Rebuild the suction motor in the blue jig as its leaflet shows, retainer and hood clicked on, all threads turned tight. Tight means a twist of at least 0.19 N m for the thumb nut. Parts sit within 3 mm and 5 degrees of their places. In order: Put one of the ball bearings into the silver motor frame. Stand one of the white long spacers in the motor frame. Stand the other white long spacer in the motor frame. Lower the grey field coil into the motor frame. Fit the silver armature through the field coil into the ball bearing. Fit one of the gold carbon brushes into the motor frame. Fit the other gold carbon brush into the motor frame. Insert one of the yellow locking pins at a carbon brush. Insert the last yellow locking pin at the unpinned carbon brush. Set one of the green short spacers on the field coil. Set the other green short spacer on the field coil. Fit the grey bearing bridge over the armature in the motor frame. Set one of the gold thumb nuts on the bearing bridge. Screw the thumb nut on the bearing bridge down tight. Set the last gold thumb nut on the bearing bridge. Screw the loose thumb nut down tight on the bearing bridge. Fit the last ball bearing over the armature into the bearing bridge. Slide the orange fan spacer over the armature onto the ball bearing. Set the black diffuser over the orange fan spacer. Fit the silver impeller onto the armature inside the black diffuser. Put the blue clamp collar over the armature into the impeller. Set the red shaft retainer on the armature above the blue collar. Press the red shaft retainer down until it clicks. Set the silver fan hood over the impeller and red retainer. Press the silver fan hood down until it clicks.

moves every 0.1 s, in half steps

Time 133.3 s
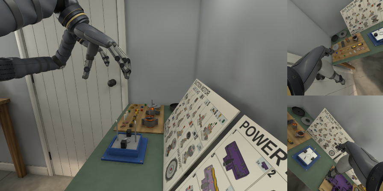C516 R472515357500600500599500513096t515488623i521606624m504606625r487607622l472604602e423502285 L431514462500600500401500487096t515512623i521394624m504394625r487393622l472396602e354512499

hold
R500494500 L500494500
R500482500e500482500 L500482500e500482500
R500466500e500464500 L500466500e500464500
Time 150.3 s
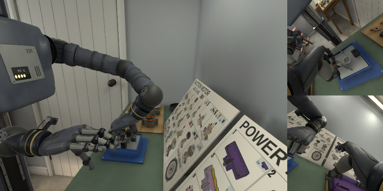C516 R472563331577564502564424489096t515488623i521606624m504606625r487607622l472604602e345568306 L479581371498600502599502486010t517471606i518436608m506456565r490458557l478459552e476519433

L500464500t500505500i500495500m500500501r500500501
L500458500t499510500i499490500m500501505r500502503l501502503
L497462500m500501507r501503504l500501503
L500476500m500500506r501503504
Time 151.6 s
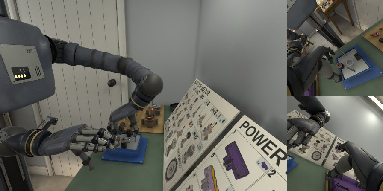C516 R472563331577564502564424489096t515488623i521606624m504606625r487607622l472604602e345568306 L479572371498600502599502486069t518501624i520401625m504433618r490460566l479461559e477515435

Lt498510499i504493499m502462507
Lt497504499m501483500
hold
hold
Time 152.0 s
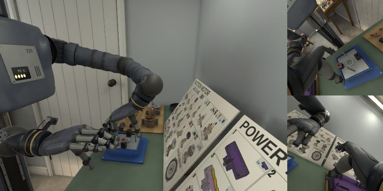C516 R472563331577564502564424489096t515488623i521606624m504606625r487607622l472604602e345568306 L479572371498600502599502486096t515512623i523394624m506394625r490460566l479461559e477515435

Lm500499500
Lt500496501i500503501m500501500
Lt500485502i500515502m500510500
Lt500484501i500516501m500512500
Lt500487500i500513500m500512500
Lt500490500i500510500m500512500
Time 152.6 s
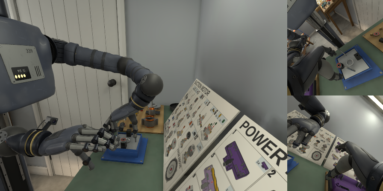C516 R472563331577564502564424489096t515488623i521606624m504606625r487607622l472604602e345568306 L479572371498600502599502486073t515496624i523410625m506406625r490460566l479461559e477515435

L500500500500502500500t500486500i500512500m500512500
Lt500485500i500512500m500512500
Lt500488500i500511500m500512500
L500498500500502500500t500497500i500505500m500512500
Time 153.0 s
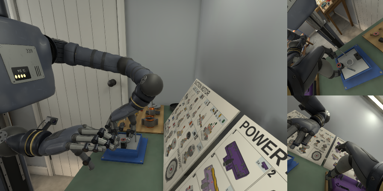C516 R472563331577564502564424489096t515488623i521606624m504606625r487607622l472604602e345568306 L479572371498600502599502486043t515481625i523424625m506421626r490460566l479461559e477515434

Lt500498500i500505500m500505500
L500500500t500501500i500501500m500502500
L500500500500502500500t500496499i500503499m500501499r500499499
Lt500500499i500501500m500501500r500499500
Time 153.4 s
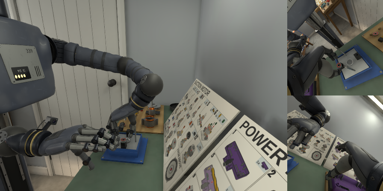C516 R472563331577564502564424489096t515488623i521606624m504606625r487607622l472604602e345568306 L479572371498600502599502484037t515479624i523428625m506427625r490460566l479461559e477515434

Lt500496499i500503499m500503499
L500500500500502500500t500494499i500503499m500503499r500500497l500500497
Ll501500497
Lt500502501i500498501m500499501r500500501l500500501
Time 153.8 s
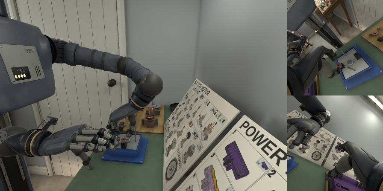C516 R472563331577564502564424489096t515488623i521606624m504606625r487607622l472604602e345568306 L479572371498600502599502483027t515473623i523431624m506430624r491460563l479461557e477515434

Lt500504501m500499501r499500502l500500502
L500500500500502500500i500498501
Lr500500501l500500501
hold
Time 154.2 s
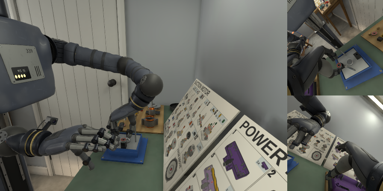C516 R472563331577564502564424489096t515488623i521606624m504606625r487607622l472604602e345568306 L479572371498600502598502482033t515477624i523429625m506429625r490460565l479461559e477515434

L501508498500496500500
L501520496498492499500e498502506
L501526496497492498500
L501522498
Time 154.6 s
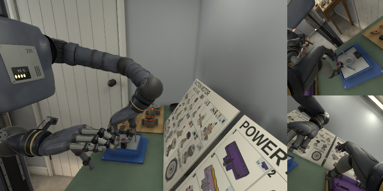C516 R472563331577564502564424489096t515488623i521606624m504606625r487607622l472604602e345568306 L480576370499600501599501486033t515477624i523429625m506429625r490460566l479461560e477515434

L500516500
hold
hold
hold
Lt500495500i500506500m500506500
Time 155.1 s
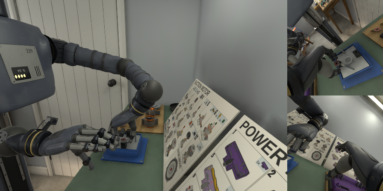C516 R472563331577564502564424489096t515488623i521606624m504606625r487607622l472604602e345568306 L480578370499600500599501487033t515477624i523429625m506429625r490460566l479461560e477517434

L500500500500498500500t500488500i500512500m500512500
Lt500494500i500507500m500506500
Lt500495499i500502499m500502499r500500499l500500499
L500500500500498500500t501492497i499503498m500502498r500500497l500500497
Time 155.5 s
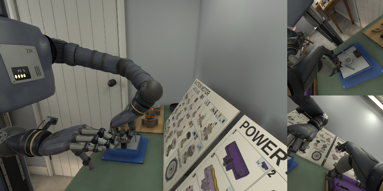C516 R472563331577564502564424489096t515488623i521606624m504606625r487607622l472604602e345568306 L480578370499600500599501487018t515470624i524437625m506437625r490460566l479461559e477517434

Lt501488497i499505498m500504498l501500497
Lt501491498r500500497
L499496502500498500500i499506499m500504499r500500497l501499497
L499478502500496500500t501491498i499507499m500504499
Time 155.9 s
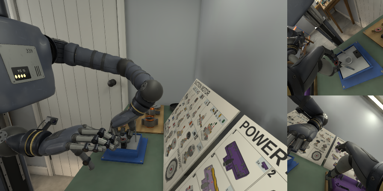C516 R472563331577564502564424489096t515488623i521606624m504606625r487607622l472604602e345568306 L479577370499600500599501489014t515467624i523437625m506438624r490460562l479461556e477517435

L500456500500490500500t500495499i500505499m500502500r500500497
L502436504500468500500r500500497l500500498
L501428511502448501500l500500498
L503434525502436501500t501492498i499506499m500504499r499499498l500500498e490472581
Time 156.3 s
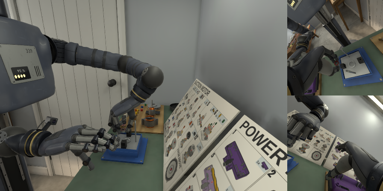C516 R472563331577564502564424489096t515488623i521606624m504606625r487607622l472604602e345568306 L480565371499600501599501510015t515468624i524437625m506438625r491460559l479460553e477513442

L506452538499434502500e482476590
L507490543499438502500t501491497i499506498r500499498l500499499
L506530541499444502500t501492498i499505498m500503499r500499499
L503566525500462500500r500499499l500499499
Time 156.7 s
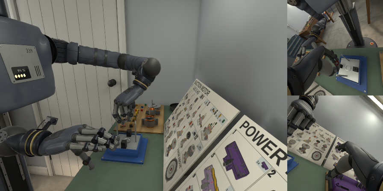C516 R472562331577564502564424489096t515488623i521606624m504606625r487607622l472604602e345568306 L481562379499600500585501553014t515468624i524438625m506439625r490459557l479459552e472511460

L501584508500480500500r500499499l500499499
L500574500r500499499e492530501
L500552500e497516498
L500526500t501491498i499506499
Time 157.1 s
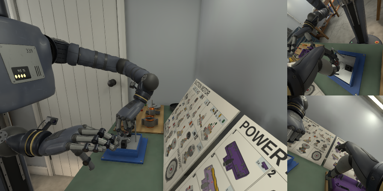C516 R472563331577564502564424489096t515488623i521606624m504606625r487607622l472604602e345568306 L481577381498600500579501561014t515468624i523438625m506439625r490458556l478458551e469517462

Lt501492498i500505499
L500500500
hold
L500502500
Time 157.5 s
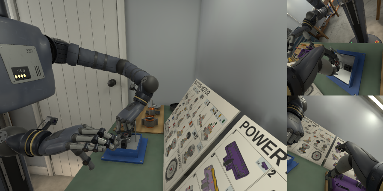C516 R472563331577564502564424489096t515488623i521606624m504606625r487607622l472604602e345568306 L481578381499600500580501561014t515468624i524438626m506439625r490458556l478458551e469518461

L501512498502500501500
L503520500502500504500
L502520501
L502516501
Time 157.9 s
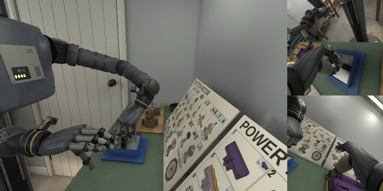C516 R472563331577564502564424489096t515488623i521606624m504606625r487607622l472604602e345568306 L481582381497600500580502560014t515468624i524438626m507439625r490458556l478458551e469520460

hold
hold
Lt502490497i498506498m499504498
hold
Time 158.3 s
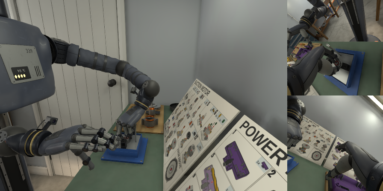C516 R472563331577564502564424489096t515488623i521606624m504606625r487607622l472604602e345568306 L481582381497600500580502560014t515468624i524438626m506439624r490458556l478458551e469520460

Lt501492498i499505499m500503499
Lt500498499i500502499m500501500
Lt499501500i501500500m501499500
Lt499502500i500498500m500497500
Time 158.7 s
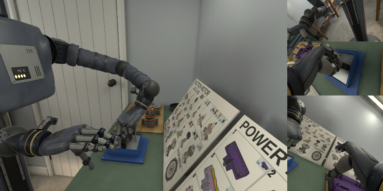C516 R472563331577564502564424489096t515488623i521606624m504606625r487607622l472604602e345568306 L481583381497600500580502560015t515469624i524437626m506439624r490458556l478458551e469520460

L501498498500498500500t500503500i500496500m500496500
L500480500t500503500m500496501
L500456500500502500500
L500434500m500498500
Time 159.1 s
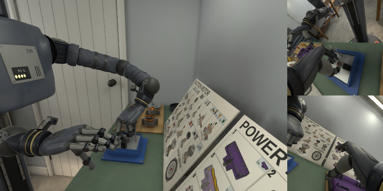C516 R472563331577564502564424489096t515488623i521606624m504606625r487607622l472604602e345568306 L482578381497600500580502560022t515472624i524433626m507435625r490458556l478458551e469518461

L500422500m500499500r500502502l500501501
L498414506r500502506l501502505e506456512
L496416518l500502504
L492438545i500501500l500500504
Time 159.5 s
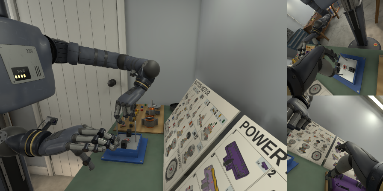C516 R472563331577564502564424489096t515488623i521606624m504606625r487607622l472604602e345569306 L481561382497600500580502560023t515472624i524433626m507434625r490460561l479460554e470510464

L489466573r500500502l500501504
L485498590r500500502l501501504
L483520596500500500500r500500502e449496574
L484536594r500500502
